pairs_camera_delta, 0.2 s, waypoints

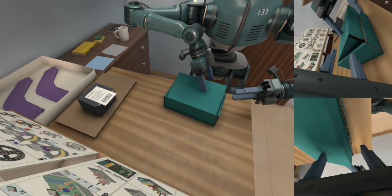R 259 -67 616, 42 82 38, 55 -57 61, 82. L 350 -13 561, -96 9 26, 27 45 85, 32. Base. Camera 526, -5 -69 -73

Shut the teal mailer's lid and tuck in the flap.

R: position x=+2 y=+9 z=+12 rotation rx=+3.2 ry=+1.3 rz=-1.5 grip=-1 | L: position x=+35 y=+5 z=-26 rotation rx=+0.1 ry=+0.0 rz=+0.2 | base forward=+0 left=+0 turn_left=+0.0
